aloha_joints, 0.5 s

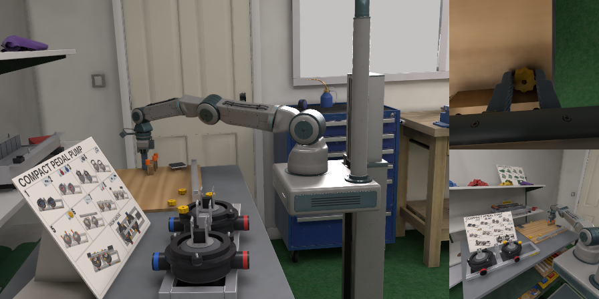R joints 26 76 -19 27 20 77 -36, 692 -370 890, 2 0 -100, 2 -100 0, 28. Torso joints 545. Base. Camera 434 1627 1399, -5 -97 -22, -100 6 -4
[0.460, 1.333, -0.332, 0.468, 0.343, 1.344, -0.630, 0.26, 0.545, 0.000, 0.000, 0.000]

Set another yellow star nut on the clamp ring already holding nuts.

[0.466, 1.311, -0.332, 0.424, 0.336, 1.408, -0.619, 0.00, 0.545, 0.000, 0.000, 0.000]
